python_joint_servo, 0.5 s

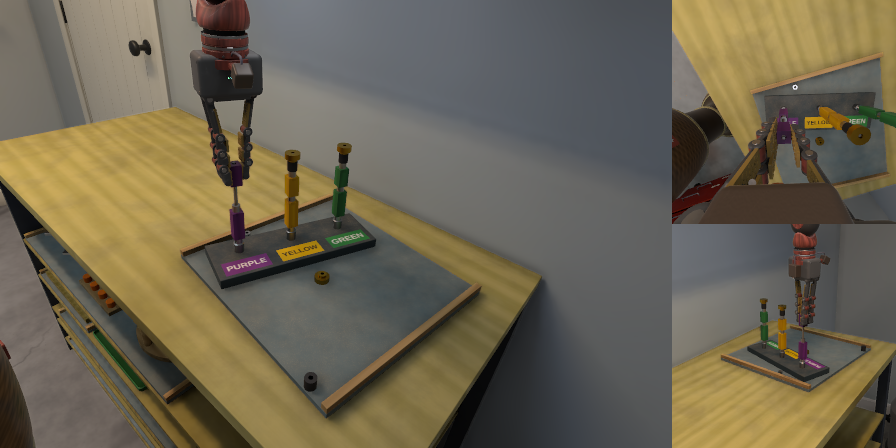R joints 12 5 44 88 0 43 -72, 550 -111 200, 0 -1 -100, 87 -49 0, 19. Torso joints 322. Base. Camera 107 -547 496, 74 40 -54, 51 -85 8
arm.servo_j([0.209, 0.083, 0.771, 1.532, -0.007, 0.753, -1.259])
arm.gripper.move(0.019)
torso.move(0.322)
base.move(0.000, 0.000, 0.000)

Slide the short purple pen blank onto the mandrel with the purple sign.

arm.servo_j([0.209, 0.131, 0.805, 1.522, -0.010, 0.685, -1.256])
arm.gripper.move(0.029)
